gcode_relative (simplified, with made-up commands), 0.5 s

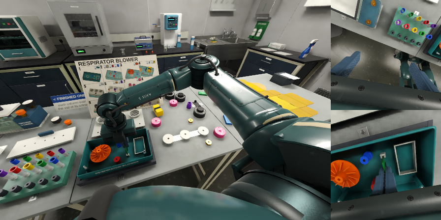R 407 4 60, 0 1 -100, -16 -99 0, 2. L 373 424 265, 0 0 -100, 0 -100 0, 110. Base. Head -26 41. Camera 105 -37 476, 68 -33 -66, -43 -90 0

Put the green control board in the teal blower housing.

T1 G91 G1 X1.1 Y-0.2 Z-10.2 A0.0 B0.0 C0.0 S0.3
